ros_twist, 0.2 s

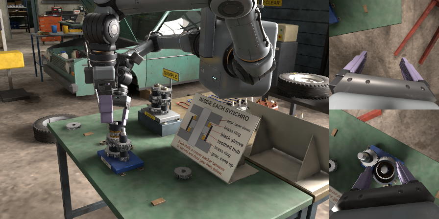R 437 -225 184, 22 39 -89, 87 -49 0, 69. L 500 343 446, 0 0 -100, 0 100 0, 94. Base. Camera 529 1131 732, -22 -92 -34, -97 22 1

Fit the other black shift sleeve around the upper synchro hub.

right_twist: {linear: {x: 0.007, y: 0.010, z: -0.020}, angular: {x: 0.00, y: 0.00, z: 0.00}}
right_gripper: {position: 0.059}
left_twist: {linear: {x: 0.000, y: 0.000, z: 0.000}, angular: {x: 0.00, y: 0.00, z: 0.00}}
left_gripper: {position: 0.094}
cmd_vel: {linear: {x: 0.000, y: 0.000}, angular: {z: 0.00}}
